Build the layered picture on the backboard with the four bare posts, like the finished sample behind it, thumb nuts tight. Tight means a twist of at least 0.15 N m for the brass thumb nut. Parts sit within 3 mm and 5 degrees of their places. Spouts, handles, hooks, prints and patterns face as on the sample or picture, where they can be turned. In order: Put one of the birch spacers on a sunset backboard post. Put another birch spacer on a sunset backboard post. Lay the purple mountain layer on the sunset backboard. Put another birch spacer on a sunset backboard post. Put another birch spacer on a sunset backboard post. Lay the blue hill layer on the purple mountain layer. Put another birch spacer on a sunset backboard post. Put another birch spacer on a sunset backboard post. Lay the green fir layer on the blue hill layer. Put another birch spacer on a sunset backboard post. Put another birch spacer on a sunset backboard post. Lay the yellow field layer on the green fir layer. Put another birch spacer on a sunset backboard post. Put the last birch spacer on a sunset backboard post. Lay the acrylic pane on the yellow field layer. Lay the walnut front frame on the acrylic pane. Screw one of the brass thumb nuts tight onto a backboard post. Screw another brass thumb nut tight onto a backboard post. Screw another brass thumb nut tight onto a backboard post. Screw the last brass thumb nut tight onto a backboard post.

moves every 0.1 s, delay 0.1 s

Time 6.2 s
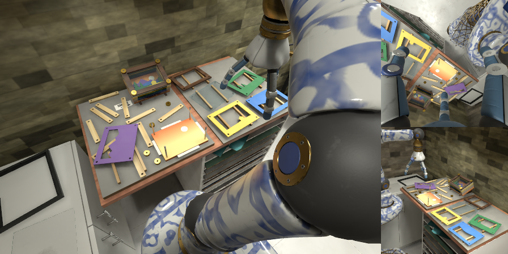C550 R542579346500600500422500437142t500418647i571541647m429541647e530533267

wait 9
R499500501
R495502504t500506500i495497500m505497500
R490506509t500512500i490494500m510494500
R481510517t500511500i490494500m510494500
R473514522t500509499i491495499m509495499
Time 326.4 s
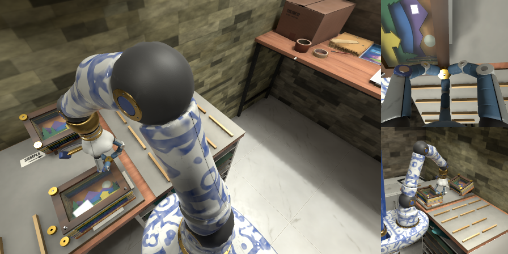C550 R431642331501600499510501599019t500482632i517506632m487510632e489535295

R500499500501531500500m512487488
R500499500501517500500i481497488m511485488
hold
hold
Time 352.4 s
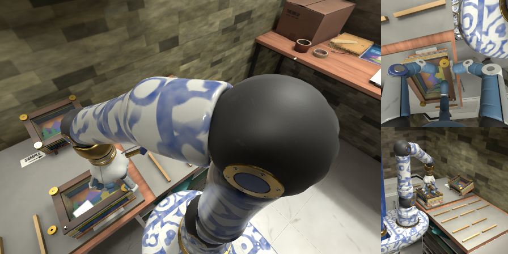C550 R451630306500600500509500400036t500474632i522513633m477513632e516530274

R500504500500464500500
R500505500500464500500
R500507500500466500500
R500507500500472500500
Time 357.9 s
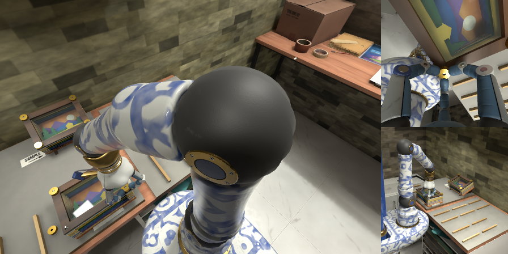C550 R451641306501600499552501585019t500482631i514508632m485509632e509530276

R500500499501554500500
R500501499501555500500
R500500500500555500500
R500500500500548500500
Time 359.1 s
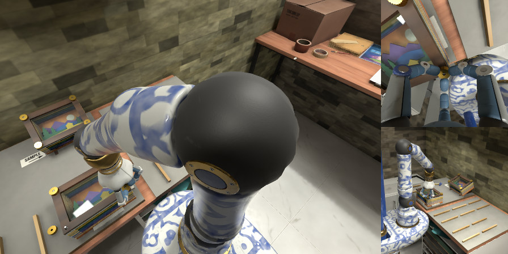C550 R451641306500600500596500471019t500481632i514509632m484509632e509530274

R499500500501473500500t500499500i501501500m499501500
R500500500501460500500t500498500i502501500m498501500
R500499500500450500500t500497500i502501500m498502500
R500499500500447500500t500496500i503501500m497502500
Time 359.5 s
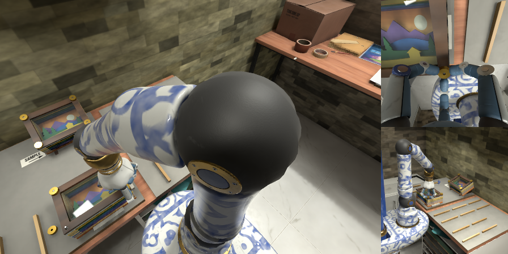C550 R451641306500600500596500528024t500479632i516510633m482509632e509530275

R500500500500446500500t500498500
R500500500500445500500t500499500i503502500m498501500
R500500500500446500500i503501500m499501500
R500500500501446501500t500499501
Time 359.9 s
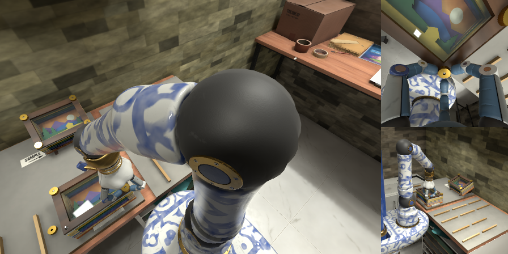C550 R451641306500600500544500590030t500477632i519512633m480511632e510530275

R500500500501446501500
R500500500500446500500
R500500500500445500500
R500500500500445500500
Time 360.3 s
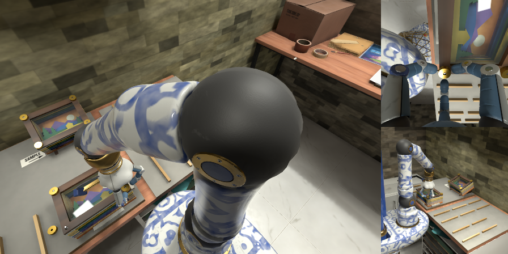C550 R451641306499600499463500593031t500476633i521512633m480512632e510530276

R500500500501446500500
R500500500501446500500
R500500500500446500500
R500499500500446500500
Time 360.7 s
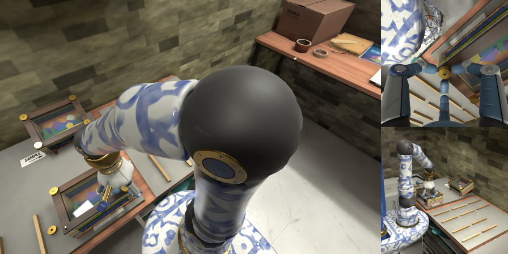C550 R451641306499600499406500535031t500476633i521512633m480512632e510530277

R500499500501445500500
R500500500501446500500
R500500500500447500500
R499500500500446500500
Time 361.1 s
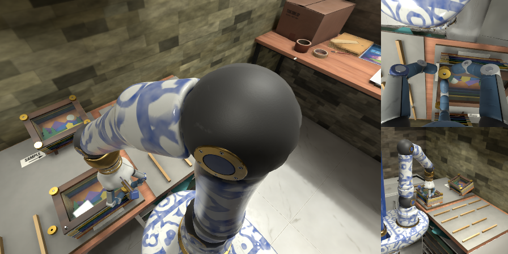C550 R451641306500600499411499454031t500476633i521512633m480512632e510530277

R500500500501445500500
R500500500501446500500
R500500500500446500500
R500500500500445500500
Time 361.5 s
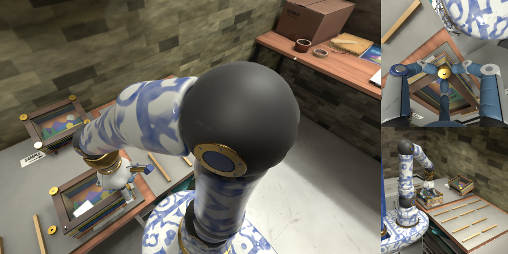C550 R451641306500600499475499403031t500476633i521512633m480512632e510530278

R500499500501446501500
R500499500501446501500
R500500500500448500500t500503500i497499500m502499500
R500501500500456500500t500506500i495498500m504498500
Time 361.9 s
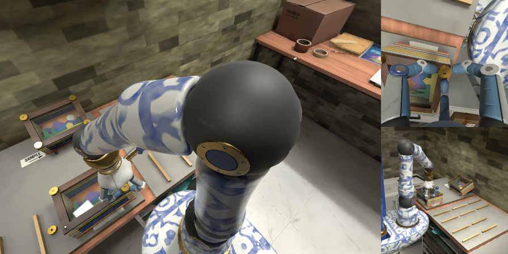C550 R451641306500600500553500415030t500477633i520512633m480512632e511530278

R500500500501466500500
R500500500501482500500t500504500i496497500m504498500
R500501500500497500500t500501500i496497500m504498500
R500501500499513500500t500498499i500499499m504498500
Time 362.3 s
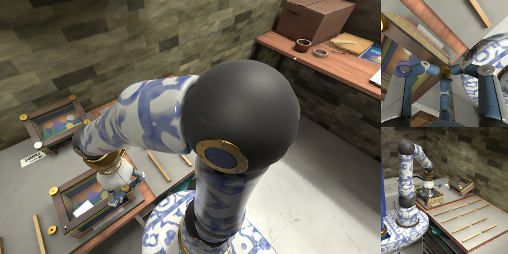C550 R451641306500600500577500436021t500482633i516510633m484509633e511530278

R500500500500527500500t500500499i498498498m501499499
R500500500500540500500t500503498i495497496m503498497
R500501500499550500500t500506497i492496495m506496495
R500501500499554500500
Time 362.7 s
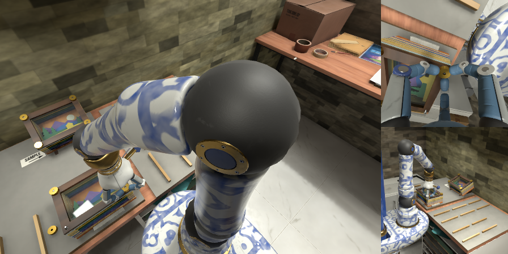C550 R451641306500600500530500405020t500481632i516509632m485509632e510530278

R500500500500555500500i493496496
R500500500500555500500
R500500500499555500500m506497497
R500500500499554499500
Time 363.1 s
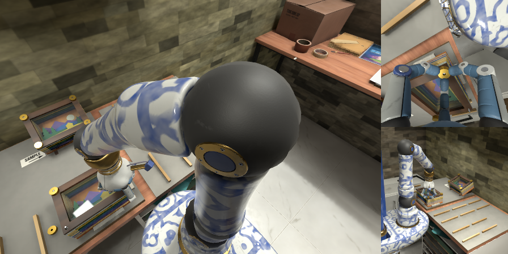C550 R451641306499600500449499414019t500482632i515509632m485508631e510530277

R500500500499554499500
R500500500500554500500
R500500500500555500500
R500500500499554500500
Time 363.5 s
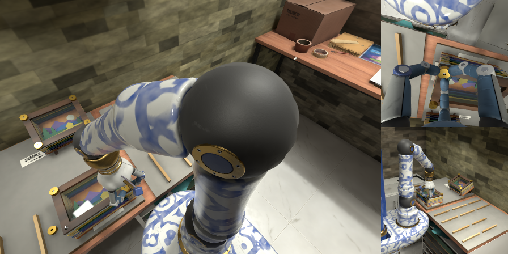C550 R451641306500600500402500480019t500482632i515509632m485509632e510530277

R500501500499555500500
R500501499500554500500
R500500499500554500500
R500500499499554500500
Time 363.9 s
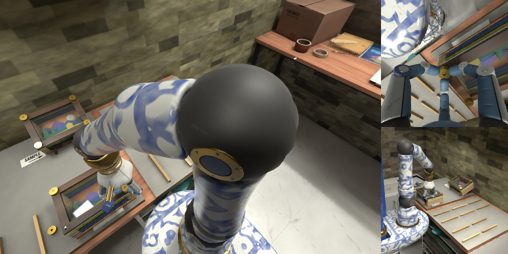C550 R451641306500600500419500559019t500482632i515509632m485509632e510530276

R500501500499555500500
R500501500500554500500
R500501500500555500500
R500501499500554500500
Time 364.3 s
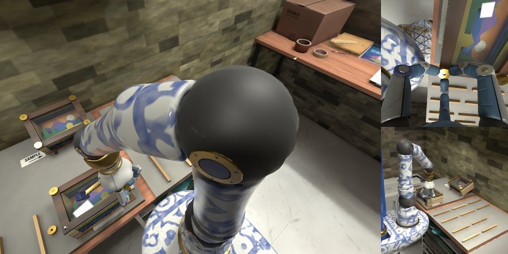C550 R451641306500600500490500599019t500482632i515509632m485509632e509530276

R500501500500554500500
R500501500500554500500
R499501500499554500500
R499501500499554500500
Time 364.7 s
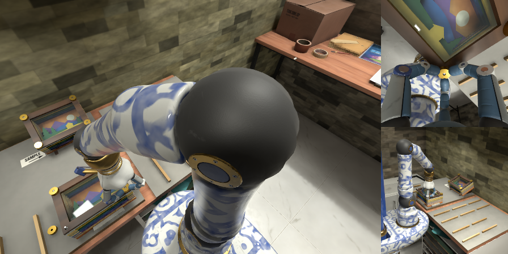C550 R451641306500600500567500574019t500482632i515509632m485509632e509530276

R499501500500554500500
R499501500500555500500
R499501500500553500500
R499501500500544500500
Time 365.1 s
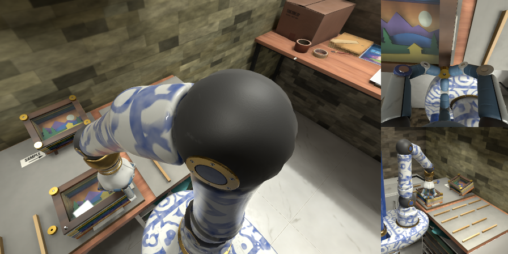C550 R451641306500600500600500501019t500482631i515509632m485509632e509530275

R499501500500533500500
R499501500500518500500
hold
hold
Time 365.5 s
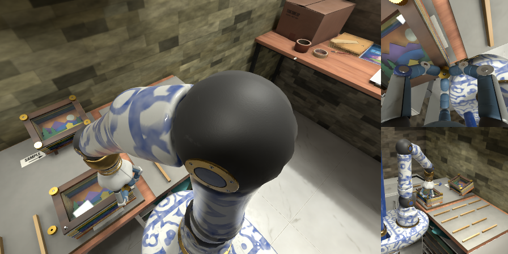C550 R451641306500600500595500470019t500482631i515509632m485509632e509530275

R499500500t500503499i495497498m505498498
R499499500500498500500t500501499i498499499m502499499
R500499500500486500500t500499500i501500500m499500500
R500500500500472500500t500498500i501500500m499501500
R500500501500459500500t500498500i502500500m498501500
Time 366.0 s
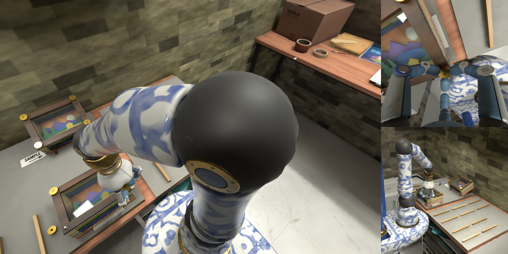C550 R451641306500600500599500484021t500481632i516510633m484509632e509530275

R499500501500450500500t500497500i502501500m498502500
R500500500501447500500t500497500i503502500m497502500
R500500500501446500500
R500499500500446500500m498501500
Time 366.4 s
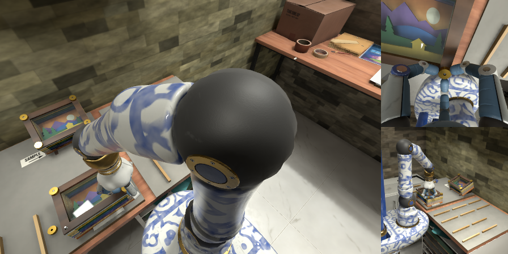C550 R451641306500600500583500556027t500478632i518511633m482511632e509530275

R500500500500445500500t500499501i501500500
R500500500500446500500i501500500
R500500500500446500500m499500500
R500500501500446500500t500499500
